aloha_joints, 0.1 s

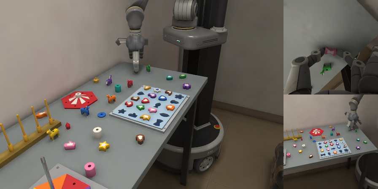R joints -36 20 -31 139 16 30 96, 407 44 827, 0 0 -100, -46 -89 0, 38, tips 0 -32 176, 30 125 157, 0 29 178, -30 125 157. Torso joints 705. Base. Camera 910 1042 1278, -41 -77 -49, -88 48 -2
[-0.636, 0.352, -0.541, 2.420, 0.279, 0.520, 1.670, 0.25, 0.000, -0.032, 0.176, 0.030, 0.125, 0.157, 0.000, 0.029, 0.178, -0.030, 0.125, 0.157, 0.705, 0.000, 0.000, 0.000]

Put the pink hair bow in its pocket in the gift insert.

[-0.632, 0.354, -0.538, 2.421, 0.285, 0.515, 1.666, 0.13, 0.000, -0.026, 0.176, 0.030, 0.124, 0.158, 0.000, 0.023, 0.178, -0.030, 0.125, 0.157, 0.705, 0.000, 0.000, 0.000]
